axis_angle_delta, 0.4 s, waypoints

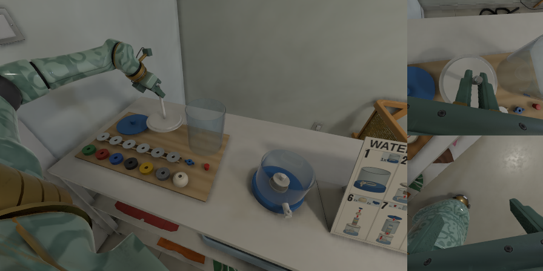R 296 -386 737, 0 0 -100, -13 -99 0, 110. L 541 553 1008, 56 -3 -83, -6 -100 0, 11. Base. Head 36 42. Camera 151 49 1336, 60 44 -67, 59 -81 0

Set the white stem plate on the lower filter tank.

right position: 0.0 0.0 0.0
left position: -0.3 -2.0 13.6; rotation: 0.03 -0.03 -1.00 8.3; gripper: 0.0
base: 0.0 0.0 0.0
head: -0.1 0.0
